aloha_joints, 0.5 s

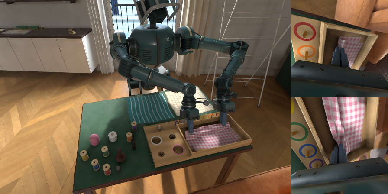R joints 95 -1 -114 75 -104 63 -7, 549 56 33, 42 0 -91, 91 1 42, 2. L joints 89 49 -104 100 66 -62 -31, 553 238 38, 42 0 -91, 91 1 42, 2. Torso joints 291. Base. Camera 1037 -274 666, -78 16 -61, 23 97 -3
[1.561, 0.863, -1.810, 1.744, 1.144, -1.076, -0.536, 0.02, 1.665, -0.016, -1.985, 1.307, -1.820, 1.106, -0.125, 0.02, 0.291, 0.000, 0.000, 0.000]

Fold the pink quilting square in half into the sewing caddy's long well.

[1.554, 0.869, -1.811, 1.755, 1.139, -1.074, -0.529, 0.14, 1.659, -0.017, -1.986, 1.309, -1.815, 1.109, -0.126, 0.03, 0.291, 0.000, 0.000, 0.000]
